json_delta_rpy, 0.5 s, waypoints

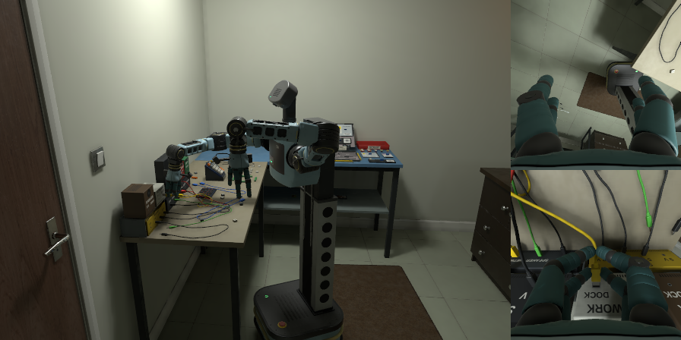R 607 -188 923, 13 -6 -99, 41 91 0, 0, tips 19 -7 129, 19 8 129, -19 12 131, -19 -12 131. L 411 364 1133, 0 0 -100, -1 -100 0, 112, tips 19 66 131, 19 -66 131, -19 -66 131, -19 66 131. Base. Camera 720 1537 1600, -29 -91 -31, -95 31 -1

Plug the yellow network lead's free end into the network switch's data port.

{"right": {"position": {"x": 10.8, "y": -5.6, "z": 0.0}, "thumb": {"thumb_x": 0.0, "thumb_y": 28.3, "thumb_z": -20.4}, "index": {"index_x": 0.0, "index_y": -39.9, "index_z": -35.5}, "middle": {"middle_x": 0.0, "middle_y": -45.1, "middle_z": -39.8}, "ring": {"ring_x": 0.0, "ring_y": 45.6, "ring_z": -39.9}}, "left": {"position": {"x": 0.0, "y": 0.2, "z": -0.1}, "rotation": {"roll": 0.1, "pitch": -0.1, "yaw": -0.2}}, "base": {"forward": 0.1, "left": 0.2, "turn_left": 0.0}}
